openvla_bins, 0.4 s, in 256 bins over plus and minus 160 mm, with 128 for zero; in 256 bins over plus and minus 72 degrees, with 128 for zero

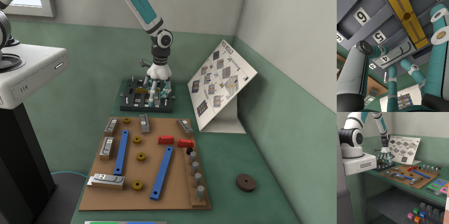R -48 -83 913, -9 82 56, 100 6 8, 34, tips 0 -26 146, 94 -31 143, 14 20 146, -15 20 146, -94 -30 142. Base. Camera 502, 8 -82 -56

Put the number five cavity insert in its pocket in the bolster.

117 140 81 128 124 124 59 128 127 128 137 125 121 128 129 129 128 129 128 119 125 122 128 128 128
